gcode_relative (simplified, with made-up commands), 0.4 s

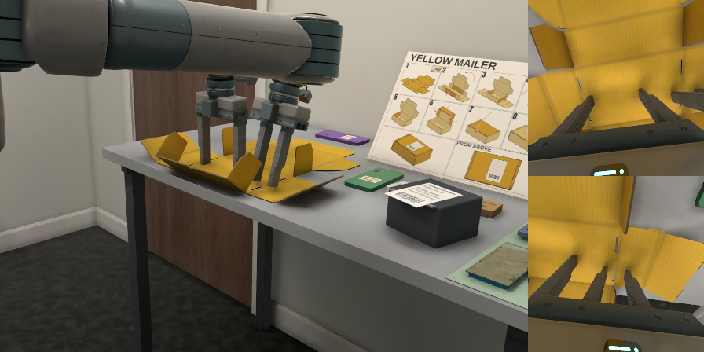R 645 -117 22, -29 0 -96, 0 -100 0, 40. L 656 38 15, 1 0 -100, 1 -100 0, 105. Base. Camera -175 -915 403, 68 66 -31, 70 -71 2

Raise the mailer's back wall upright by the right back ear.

T1 G91 G1 X48.4 Y-2.3 Z26.4 A-0.1 B-13.0 C0.0 S39.5
T2 G91 G1 X-0.4 Y-0.2 Z0.1 A0.0 B0.0 C0.0 S105.9
